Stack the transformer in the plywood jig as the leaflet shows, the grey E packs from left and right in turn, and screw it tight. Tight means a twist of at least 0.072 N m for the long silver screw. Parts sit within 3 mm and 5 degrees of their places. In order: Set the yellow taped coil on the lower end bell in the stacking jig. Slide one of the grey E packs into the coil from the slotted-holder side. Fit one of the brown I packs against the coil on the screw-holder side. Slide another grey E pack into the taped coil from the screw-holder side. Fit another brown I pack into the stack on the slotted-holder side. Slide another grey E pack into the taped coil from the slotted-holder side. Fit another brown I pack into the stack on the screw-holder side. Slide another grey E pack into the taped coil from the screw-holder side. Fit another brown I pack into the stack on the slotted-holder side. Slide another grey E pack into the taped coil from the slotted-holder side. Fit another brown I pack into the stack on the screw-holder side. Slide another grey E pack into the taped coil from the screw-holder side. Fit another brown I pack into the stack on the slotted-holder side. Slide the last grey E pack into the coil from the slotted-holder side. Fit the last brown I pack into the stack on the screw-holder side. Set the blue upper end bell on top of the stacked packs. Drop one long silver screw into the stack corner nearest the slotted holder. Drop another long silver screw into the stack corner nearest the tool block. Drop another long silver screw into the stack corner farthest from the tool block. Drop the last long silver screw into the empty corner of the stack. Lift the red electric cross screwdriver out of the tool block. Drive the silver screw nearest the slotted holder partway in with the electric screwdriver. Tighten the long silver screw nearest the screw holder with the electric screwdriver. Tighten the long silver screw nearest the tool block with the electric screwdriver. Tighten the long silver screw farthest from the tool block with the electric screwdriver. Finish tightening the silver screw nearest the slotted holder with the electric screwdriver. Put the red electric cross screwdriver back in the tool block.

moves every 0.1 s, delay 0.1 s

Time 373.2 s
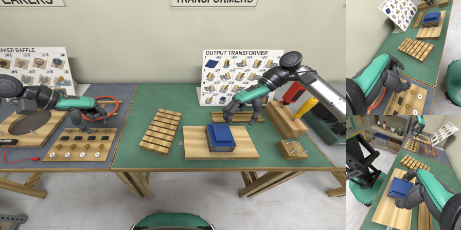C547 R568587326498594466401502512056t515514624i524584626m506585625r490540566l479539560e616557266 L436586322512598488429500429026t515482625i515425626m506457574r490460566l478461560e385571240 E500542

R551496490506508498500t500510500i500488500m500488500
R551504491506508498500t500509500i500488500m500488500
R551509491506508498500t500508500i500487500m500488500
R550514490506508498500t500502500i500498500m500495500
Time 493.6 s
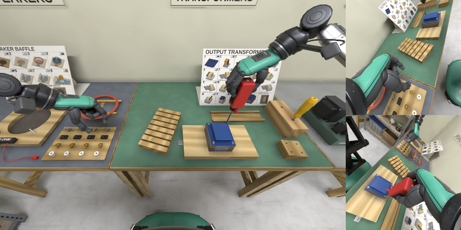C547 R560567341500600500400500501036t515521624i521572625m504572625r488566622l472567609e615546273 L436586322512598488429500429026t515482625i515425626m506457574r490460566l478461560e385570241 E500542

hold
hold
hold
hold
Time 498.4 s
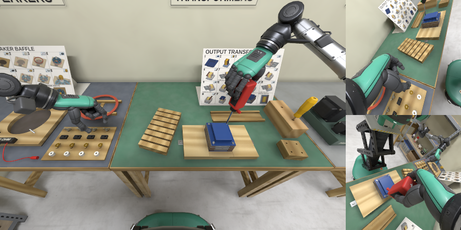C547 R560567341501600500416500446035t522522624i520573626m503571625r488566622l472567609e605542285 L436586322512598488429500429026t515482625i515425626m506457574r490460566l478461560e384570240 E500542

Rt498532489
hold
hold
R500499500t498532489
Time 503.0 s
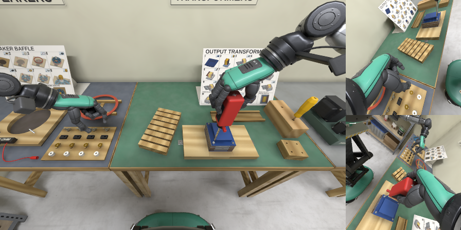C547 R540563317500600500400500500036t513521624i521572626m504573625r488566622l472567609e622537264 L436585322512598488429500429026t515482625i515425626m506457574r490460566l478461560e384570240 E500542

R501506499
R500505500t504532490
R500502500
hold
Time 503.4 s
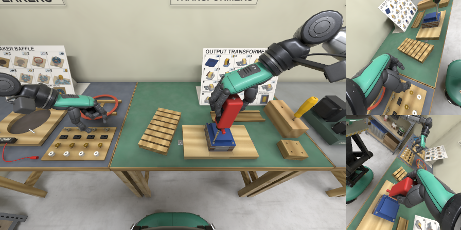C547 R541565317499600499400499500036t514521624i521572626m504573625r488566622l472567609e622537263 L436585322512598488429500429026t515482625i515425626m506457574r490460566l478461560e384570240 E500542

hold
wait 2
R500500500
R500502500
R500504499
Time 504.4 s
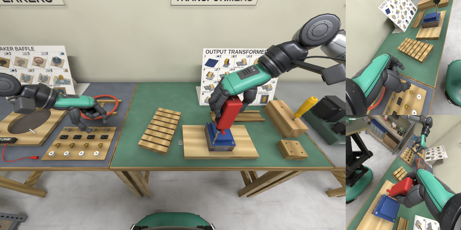C547 R541566317499600500400499500036t514521624i521572625m504573625r488566622l472567609e622538263 L436585322512598488429500429026t515482625i515425626m506457574r490460566l478461560e384570241 E500542

Rt504532489m500487496
hold
hold
hold
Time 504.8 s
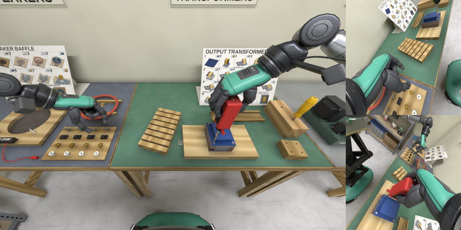C547 R541566317499600500400499500036t514521624i521572625m503573625r488566622l472567609e622538263 L436585322512598488429500429026t515482625i515425626m506457574r490460566l478461560e384570241 E500542

hold
R500504500
hold
hold
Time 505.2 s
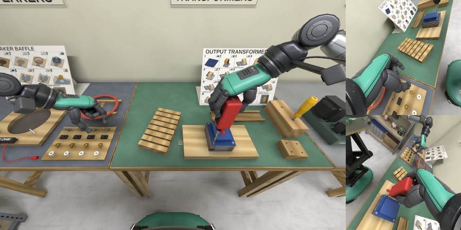C547 R541566317499600500400499500036t514521624i521572625m503573625r488566622l472567609e622538263 L436585322512598488429500429026t515482625i515425626m506457574r490460566l478461560e384570241 E500542

hold
R501504500
hold
hold
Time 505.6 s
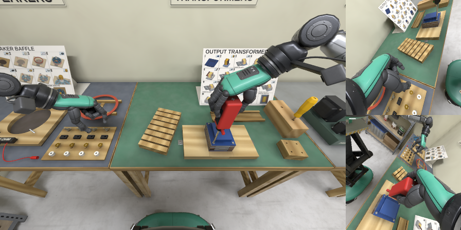C547 R541566317499600500400499500036t514521624i521572625m503573625r488566622l472567609e622538263 L436585322512598488429500429026t515482625i515425626m506457574r490460566l478461560e384570241 E500542

hold
hold
hold
hold
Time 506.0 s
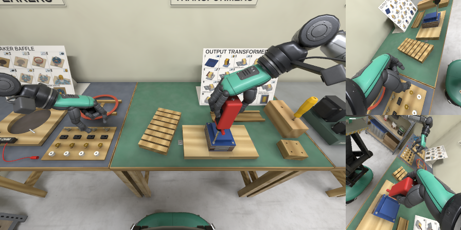C547 R541567317499600500400499500036t514521624i521572625m503573625r488566622l472567609e622538263 L436585322512598488429500429026t515482625i515425626m506457574r490460566l478461560e384570241 E500542

R500504500t505532490m501488497
hold
hold
hold
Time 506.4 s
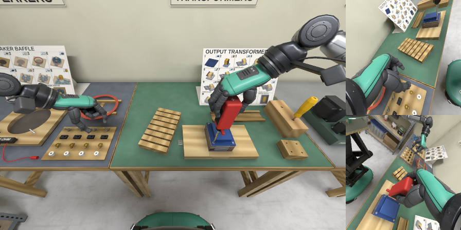C547 R541567317499600500400499500036t516521624i521572625m504573625r488566622l472567609e622538263 L436585322512598488429500429026t515482625i515425626m506457574r490460566l478461560e384570241 E500542

hold
hold
R500504499
hold
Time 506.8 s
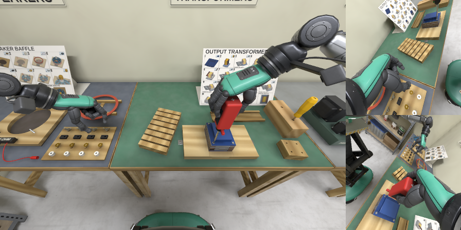C547 R541567317499600500400499500036t516521624i521572625m504573625r488566622l472567609e622538263 L436585322512598488429500429026t515482625i515425626m506457574r490460566l478461560e384570241 E500542

hold
R501504500
hold
hold
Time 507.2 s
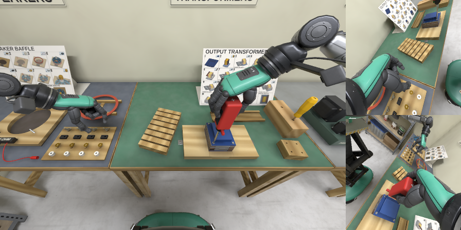C547 R541567317499600500400499500036t516521624i521572625m504573625r488566622l472567609e622538263 L436585322512598488429500429026t515482625i515425626m506457574r490460566l478461560e384570241 E500542

R500504500
hold
hold
hold
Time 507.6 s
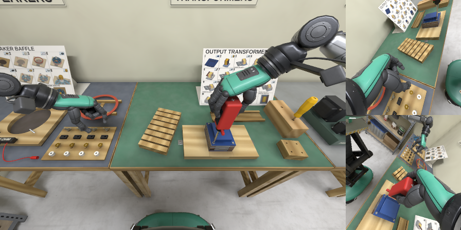C547 R541567317499600500400499500036t516521624i521572625m504573625r488566622l472567609e622538263 L436585322512598488429500429026t515482625i515425626m506457574r490460566l478461560e384570241 E500542

hold
R500505500
hold
R501504499
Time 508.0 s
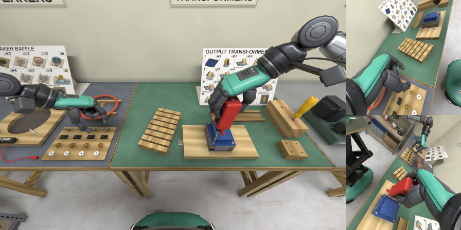C547 R541567317499600500400499500036t515521624i521572625m504573625r488566622l472567609e622538263 L436585322512598488429500429026t515482625i515425626m506457574r490460566l478461560e384570241 E500542

hold
hold
R500504500
hold
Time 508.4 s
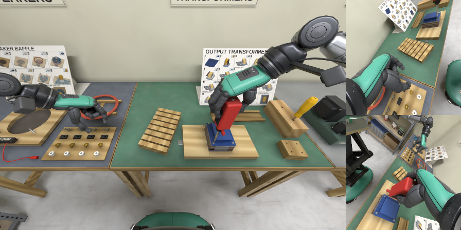C547 R541567317499600500400499500036t514521624i521572625m504573625r488566622l472567609e622538263 L436585322512598488429500429026t515482625i515425626m506457574r490460566l478461560e384570241 E500542

hold
hold
Rt508533490i498481495m500486496
hold
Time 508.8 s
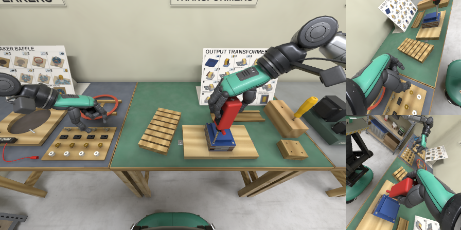C547 R541567317499600500400499500036t510521624i521570625m505574625r488566622l472567609e622538263 L436585322512598488429500429026t515482625i515425626m506457574r490460566l478461560e384570241 E500542

Rt512533489
R500504501t515534489i499483495
R500504501
Rt517535489
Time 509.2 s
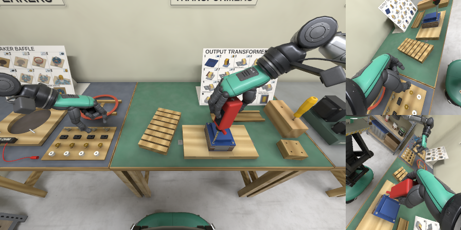C547 R541567317499600500400499499036t508521624i521569625m505574625r488566622l472567609e622538264 L436585322512598488429500429026t515482625i515425626m506457574r490460566l478461560e384570241 E500542

hold
Rt518535488
hold
Rt521536488i498485496
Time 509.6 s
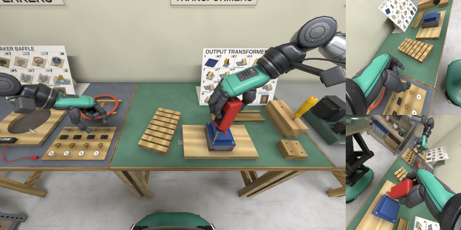C547 R540567317499600500400499498036t507521624i521569625m506574625r488566622l472567609e622538264 L436585322512598488429500429026t515482625i515425626m506457574r490460566l478461560e384570241 E500542

hold
Rt523536487m498485495
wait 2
R501504501500501500500
R501503501500499500500
R501502501499496500500
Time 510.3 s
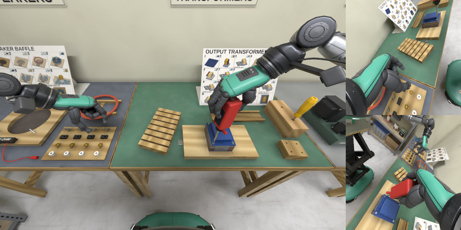C547 R541567317499600500400499495036t507521624i521570625m505575625r488566622l472567609e622538264 L436585322512598488429500429026t515482625i515425626m506457574r490460566l478461560e384570241 E500542

R501501501499493500500
R500500500500490500500
R500500500500488500500t520535487i499482495
R500500500500487500500
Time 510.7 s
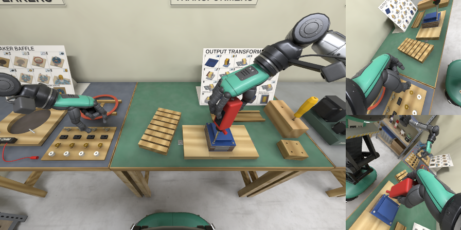C547 R541567317499600500402499480036t513521624i520571625m504574625r488566622l472567609e619540268 L436585322512598488429500429026t515482625i515425626m506457574r490460566l478461560e384570240 E500542

R500500499500487500500t517535487m500487496
R501500499500487500500
R501500499500487500500
R501500500500488500500t509533488m500489497
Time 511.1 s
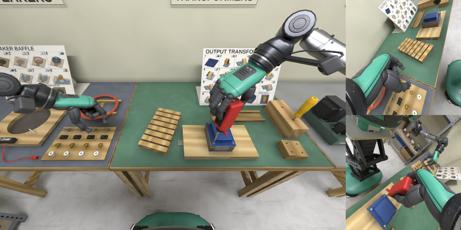C547 R541567317499600500409499459035t522522624i520572626m503572625r488566622l472567609e616541273 L436585322512598488429500429026t515482625i515425626m506457574r490460566l478461560e384570240 E500542

R500500500500490500500
R501500500500493499500t503532489i500479494m500491497
R501500500500496499500
Rt499531489m501492497
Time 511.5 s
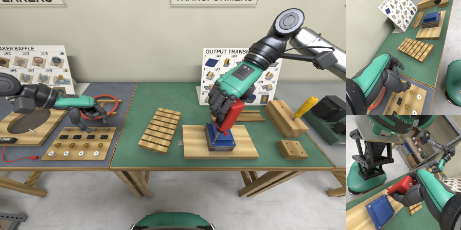C547 R541567317499600500416499446034t526523624i519573626m503570625r488566622l472567609e614542276 L436585322512598488429500429026t515482625i515425626m506457574r490460566l478461560e384570240 E500542

R500499500500500500500
Rt497531489
Rt496531489
Rt495531489
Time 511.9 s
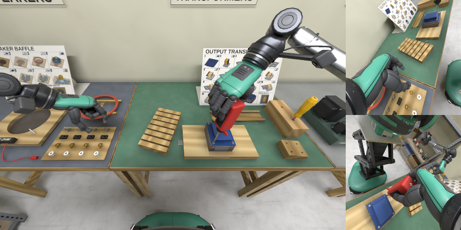C547 R541567317499600499416499445034t525523624i519573626m503570625r488566622l472567609e613542276 L436585322512598488429500429026t515482625i515425626m506457574r490460566l478461560e384570240 E500542

hold
Rt495531489m501491497
hold
R500498500t495531489m501490497
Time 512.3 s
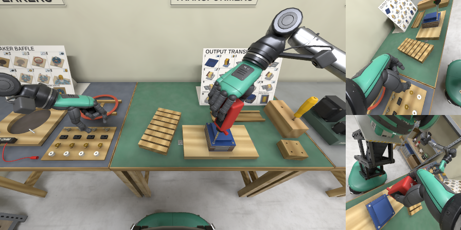C547 R541567317499600500416499446035t521522624i519573626m503572625r488566622l472567609e613542276 L436585322512598488429500429026t515482625i515425626m506457574r490460566l478461560e384570240 E500542

R500497500
R500495500
R500494499
R500494499t499531490i501479494m501488496e500494501
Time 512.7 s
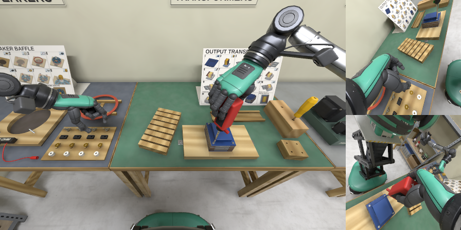C547 R541566317499600499416499446036t517522624i519573626m503573625r488566622l472567609e613541276 L436585322512598488429500429026t515482625i515425626m506457574r490460566l478461560e384570240 E500542

R500495499
R500496500
R500498500
hold
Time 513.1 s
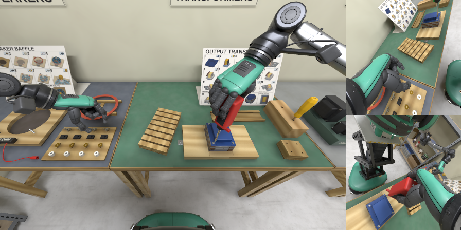C547 R541565317499600499416499446036t514522624i520572625m503573625r488566622l472567609e613540276 L436585322512598488429500429026t515482625i515425626m506457574r490460566l478461560e384570240 E500542

hold
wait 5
R500496499
R500493500
R500489502500502500500
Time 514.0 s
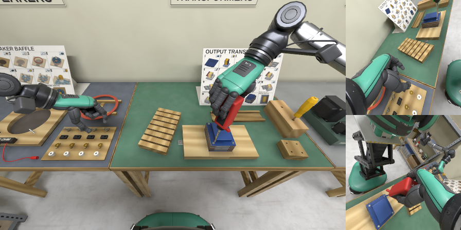C547 R541564317499600499416499446036t514521624i520572625m503573625r488566622l472567609e613540276 L436585322512598488429500429026t515482625i515425626m506457574r490460566l478461560e384570240 E500542

R500488506500504500500
R499489511500508500500
R499491516500512500500
R500494521500515500500
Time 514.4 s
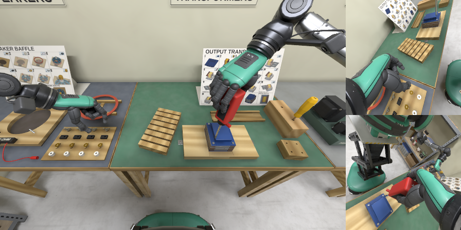C547 R541560321499600499412499453036t514522624i520572625m503573625r488566622l472567609e612538278 L436585322512598488429500429026t515482625i515425626m506457574r490460566l478461560e384570240 E500542

R500497524500518500500
R500499525500519499500
R500499525500518499500
R499500524500517500500
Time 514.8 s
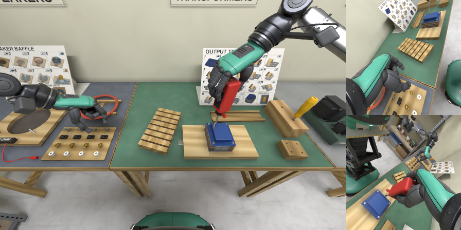C547 R541559331500600499402500478036t514521624i520572625m503573625r488566622l472567609e611538279 L436585322512598488429500429026t515482625i515425626m506457574r490460566l478461560e384570240 E500542

R499502521500516500500
R500504516501512500500
R500505510501508500500
R500505505e501498499
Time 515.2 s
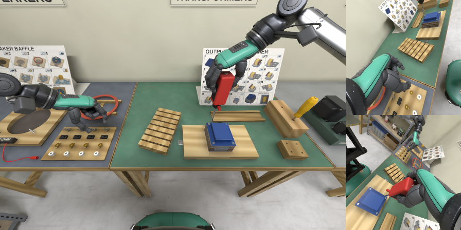C547 R541561340500600499400500498036t514521624i520572625m503573625r488566622l472567609e610538280 L436586322512598488429500429026t515482625i515425626m506457574r490460566l478461560e384570240 E500542

R500504501500501500500
hold
R500500499
hold
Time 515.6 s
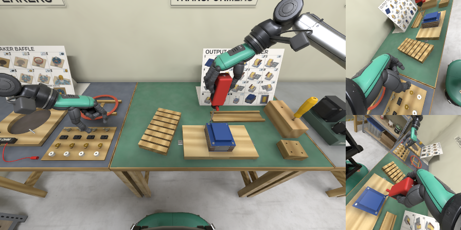C547 R541563341500600499400500500036t514522624i520572625m503573625r488566622l472567609e611538280 L436586322512598488429500429026t515482625i515425626m506457574r490460566l478461560e384570240 E500542

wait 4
R500500500
R501502500501501500500
R501504500
R501504500501500500500
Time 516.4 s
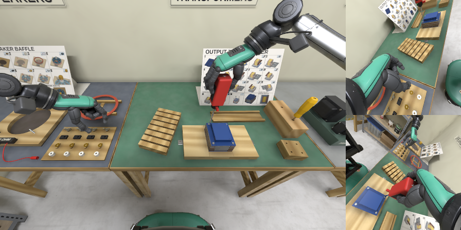C547 R541564341500600500400500501036t514521624i520572625m503573625r488566622l472567609e611539279 L436586322512598488429500429026t515482625i515425626m506457574r490460566l478461560e384570240 E500542

R500503500
R500502500
hold
hold
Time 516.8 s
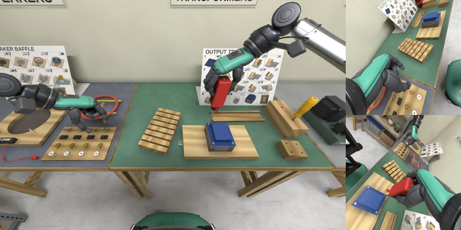C547 R541566341500600500400500501036t514521624i520572625m503573625r488566622l472567609e611539279 L436586322512598488429500429026t515482625i515425626m506457574r490460566l478461560e384570240 E500542

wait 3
R499500500
R499503500
R500504499
R501504499
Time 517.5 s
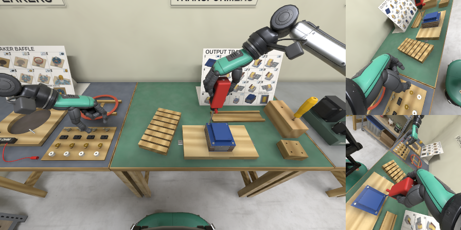C547 R541567341500600500400500501036t514521624i520572625m503573625r488566622l472567609e611540279 L436586322512598488429500429026t515482625i515425626m506457574r490460566l478461560e384570240 E500542

R500505499
R500505500
Rt503532489i500481495m501487495
hold
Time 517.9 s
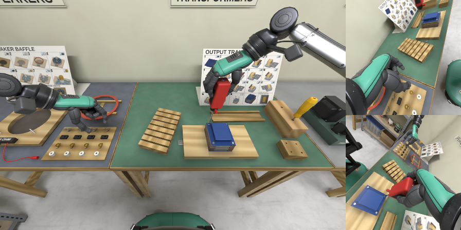C547 R541567341499600501400499501036t514522624i521572625m504573625r488566622l472567609e612540279 L436586322512598488429500429026t515482625i515425626m506457574r490460566l478461560e385570241 E500542

hold
hold
hold
hold
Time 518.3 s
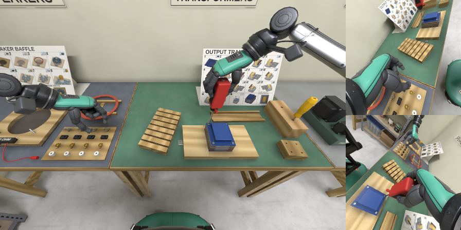C547 R541567341499600501400499501036t514522624i521572625m504573625r488566622l472567609e612540279 L436586322512598488429500429026t515482625i515425626m506457574r490460566l478461560e385570241 E500542

hold
hold
Rt505532489i499481495m500487496
hold
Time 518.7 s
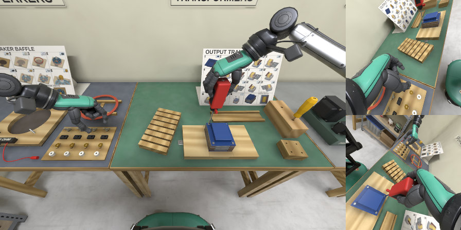C547 R541568341499600501400499501036t514522624i521572625m504573625r488566622l472567609e612540279 L436586322512598488429500429026t515482625i515425626m506457574r490460566l478461560e385570241 E500542

hold
hold
R500505500
hold
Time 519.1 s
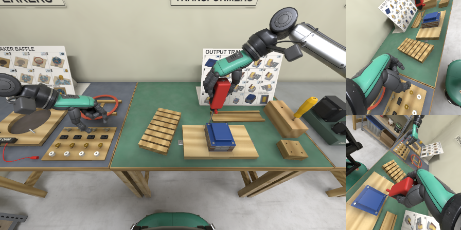C547 R541568341499600501400499500036t514522624i520572625m504573625r488566622l472567609e612540279 L436586322512598488429500429026t515482625i515425626m506457574r490460566l478461560e384570241 E500542

hold
R501504500
hold
R501505501t512533490m499485496
